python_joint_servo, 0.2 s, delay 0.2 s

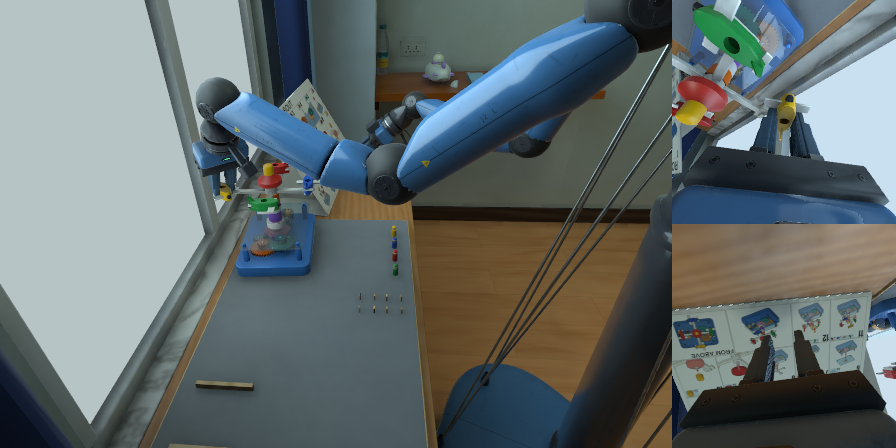R joints 13 11 89 32 -63 -44, 647 -237 968, 68 33 -66, -44 90 0, 30. L joints 7 41 73 14 -94 -33, 726 244 1084, 36 -20 -91, 49 87 0, 22. Torso joints 778. Base. Camera 132 819 1502, 41 -73 -55, -88 -47 -4
right.servo_j([0.225, 0.199, 1.554, 0.564, -1.098, -0.775])
right.gripper.move(0.030)
left.servo_j([0.128, 0.715, 1.275, 0.245, -1.643, -0.579])
left.gripper.move(0.022)
torso.move(0.778)
base.move(0.000, 0.000, 0.000)

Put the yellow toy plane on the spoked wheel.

left.servo_j([0.111, 0.811, 1.109, 0.339, -1.650, -0.856])
left.gripper.move(0.000)
